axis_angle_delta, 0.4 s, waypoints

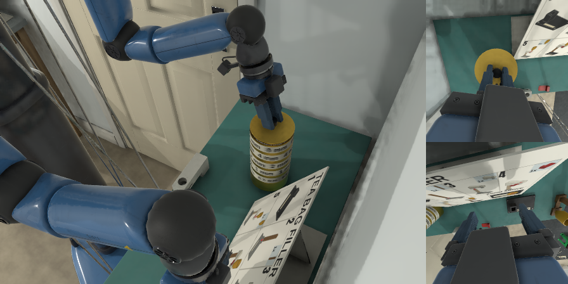R 523 -155 252, 0 0 -100, 0 -100 0, 94. L 464 236 226, 33 -9 -94, -26 -96 0, 20. Base. Camera 664 -269 826, -37 51 -78, 86 50 -9

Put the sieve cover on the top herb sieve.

right position: 0.0 0.0 0.0
left position: 0.0 0.0 -0.8; rotation: 0.50 -0.87 -0.03 0.2; gripper: 0.0
base: 0.0 0.0 0.0
